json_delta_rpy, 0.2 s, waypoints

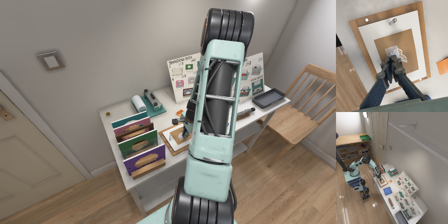R 402 -238 43, 18 0 -98, 98 0 18, 1. Base. Head -29 46. Camera -9 96 766, 61 -33 -72, -48 -88 0

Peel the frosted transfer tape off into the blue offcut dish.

{"arm": {"position": {"x": -6.4, "y": -0.8, "z": 0.0}, "rotation": {"roll": 0.0, "pitch": -0.8, "yaw": 0.1}, "grip": 0.00}, "base": {"forward": 0.1, "left": 0.1, "turn_left": 0.0}}
